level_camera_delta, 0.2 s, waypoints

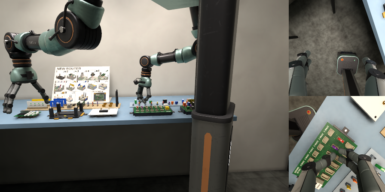R -9 259 1043, -11 99 1, -69 -9 72, 5, tips 0 -10 143, 12 12 145, -12 11 145. L -459 178 677, 0 100 0, 49 0 87, 126, tips 0 75 145, 12 -74 147, -12 -74 147. Base. Camera 334, 0 21 98, 100 1 0

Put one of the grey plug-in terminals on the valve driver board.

R502498537499508497515t500492501i500506500m500506501 L500500501500500500500 B500500500
